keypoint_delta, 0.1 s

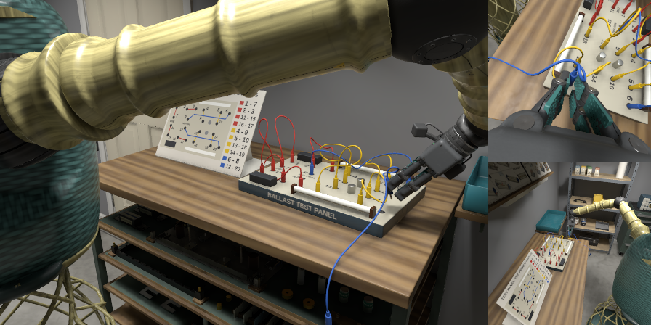R 346 330 775, -52 77 37, 59 0 81, 11. Base. Camera 441, -1 33 95, 100 2 0

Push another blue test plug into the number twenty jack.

R490522512506497512493497494 B500500500
